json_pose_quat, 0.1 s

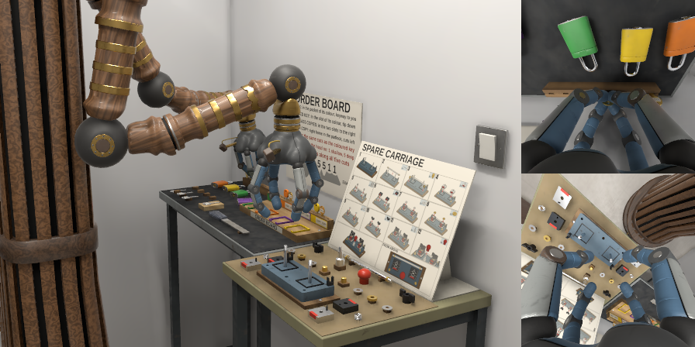R 374 -303 185, 0 0 -100, 10 100 0, 78, tips 0 -49 179, 49 0 179, 0 48 179, -48 0 179. L 719 488 53, 21 0 -98, -69 71 -15, 3, tips 0 11 178, 11 1 177, 0 -12 178, -11 -1 178. Base. Camera -355 -1538 598, 46 86 -23, 88 -47 0
{"right": {"position": [0.374, -0.303, 0.185], "rotation": [0.000, 0.049, 0.999, 0.000], "gripper": 0.078, "thumb": [0.000, -0.049, 0.179], "index": [0.049, 0.000, 0.179], "middle": [0.000, 0.048, 0.179], "ring": [-0.048, 0.000, 0.179]}, "left": {"position": [0.719, 0.488, 0.053], "rotation": [0.095, -0.379, 0.920, -0.040], "gripper": 0.003, "thumb": [0.000, 0.011, 0.178], "index": [0.011, 0.001, 0.177], "middle": [0.000, -0.012, 0.178], "ring": [-0.011, -0.001, 0.178]}, "base": [0.000, 0.000, 0.000]}

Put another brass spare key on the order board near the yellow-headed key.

{"right": {"middle": [0.000, 0.049, 0.179]}, "left": {"position": [0.719, 0.487, 0.057], "rotation": [0.096, -0.378, 0.920, -0.041], "gripper": 0.000, "thumb": [0.000, -0.003, 0.170], "index": [-0.008, -0.001, 0.165], "middle": [0.001, 0.008, 0.165], "ring": [0.010, 0.001, 0.165]}}
